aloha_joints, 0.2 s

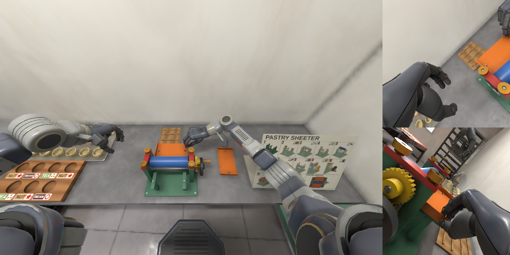R joints 23 50 -64 55 110 -73 -90, 503 17 948, -6 48 -88, -15 86 48, 0, tips 17 43 123, 23 57 125, 7 54 126, -10 43 56, -22 42 50. L joints 94 97 -89 124 82 -53 25, 401 305 1102, 0 0 -100, -98 18 0, 40, tips 15 -19 125, 24 -75 126, 6 -75 125, -10 -40 66, -21 -39 60. Torso joints 670. Base. Head 0 48. Camera 112 1 1530, 67 0 -75, 0 -100 0
[1.640, 1.695, -1.547, 2.164, 1.427, -0.917, 0.438, 0.42, 0.015, -0.019, 0.125, 0.024, -0.075, 0.126, 0.006, -0.075, 0.125, -0.010, -0.040, 0.066, -0.021, -0.039, 0.060, 0.408, 0.865, -1.114, 0.965, 1.916, -1.280, -1.570, 0.00, 0.017, 0.043, 0.123, 0.023, 0.057, 0.125, 0.007, 0.054, 0.126, -0.010, 0.043, 0.056, -0.022, 0.042, 0.050, 0.670, 0.000, 0.000, 0.000, 0.002, 0.839]

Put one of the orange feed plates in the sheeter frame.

[1.640, 1.695, -1.547, 2.163, 1.428, -0.917, 0.438, 0.42, 0.015, -0.019, 0.125, 0.024, -0.075, 0.126, 0.006, -0.075, 0.125, -0.010, -0.040, 0.065, -0.021, -0.039, 0.059, 0.407, 0.864, -1.114, 0.961, 1.915, -1.280, -1.572, 0.00, 0.017, 0.041, 0.123, 0.023, 0.060, 0.125, 0.007, 0.056, 0.126, -0.010, 0.044, 0.055, -0.021, 0.041, 0.051, 0.670, 0.000, 0.000, 0.000, 0.002, 0.839]
